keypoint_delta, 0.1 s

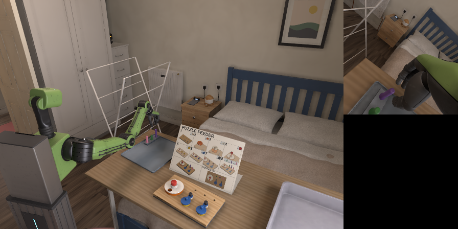R -153 856 1596, 4 100 -5, 54 2 84, 26, tips 15 26 124, 23 68 125, 6 67 126, -10 40 67. Base. Camera 995, -1 44 90, 100 2 0

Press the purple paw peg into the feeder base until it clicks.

R517507505497501501504500507t500500500i500500500m500500500r500500500 B500500500
